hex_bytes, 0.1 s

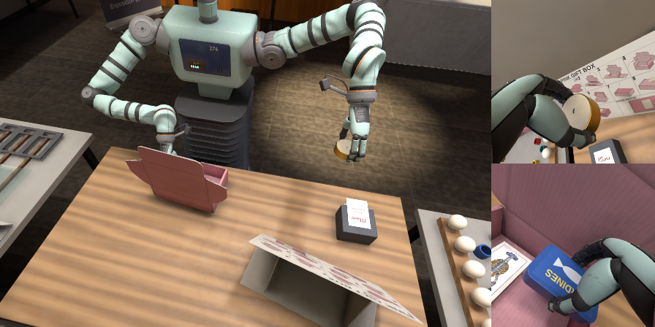R -242 795 594, 23 97 -7, -29 0 -96, 55, tips 13 5 105, 17 72 105, 4 73 105. L 273 477 438, 0 100 -1, -11 1 99, 49, tips 13 -10 104, 17 -72 105, 4 -71 105. Base. Camera 1689, 3 78 62, 100 -4 0

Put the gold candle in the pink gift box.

7DC82488880080080080780080080080080080080080080080080080080080080091F800800800800800800800800800800800800
